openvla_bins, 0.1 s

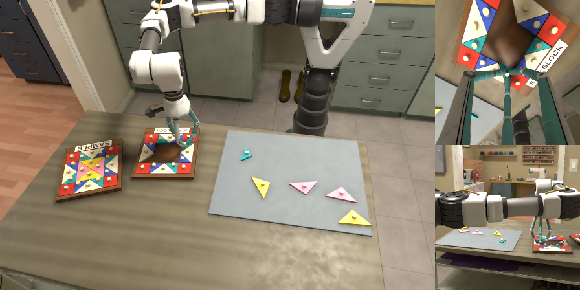R -110 -6 1007, 7 67 74, 8 -74 67, 7, tips 0 -11 198, 8 5 198, -8 5 198. Base. Camera 758, -7 -67 -73

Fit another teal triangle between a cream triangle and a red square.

128 128 128 128 128 128 17 128 128 128 129 128 128 128 128 128 128 128 128
